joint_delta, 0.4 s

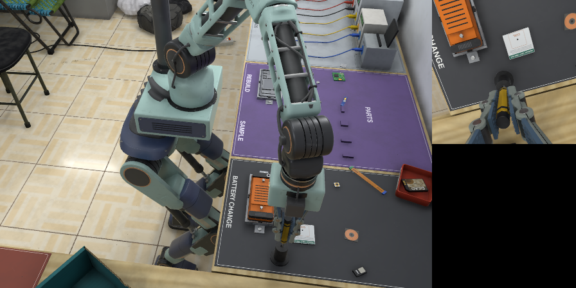R joints 35 34 -32 86 19 66 19, 318 -454 109, 0 1 -100, 100 0 0, 14. Torso joints 248. Base. Camera 246 -943 856, -11 69 -72, 99 15 0

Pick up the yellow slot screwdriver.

R498481493469487548510486 B500500500
